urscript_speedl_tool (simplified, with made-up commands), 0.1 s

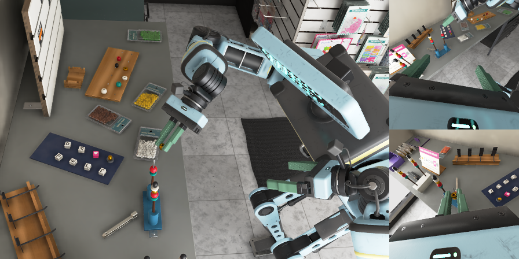R 8 822 721, -52 58 -63, -77 1 64, 14. L 293 760 601, -76 50 43, 61 30 74, 110. Base. Camera 1832, 8 72 69, 99 -11 0

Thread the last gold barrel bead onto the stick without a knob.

right: speedl(in_tool([0.000, 0.000, 0.000, 0.00, 0.00, 0.00]), a=5)
right: rq_move(233)
left: speedl(in_tool([0.000, 0.000, 0.000, 0.00, 0.00, 0.00]), a=5)
left: rq_move(0)
set_base([0.000, 0.000, 0.00])
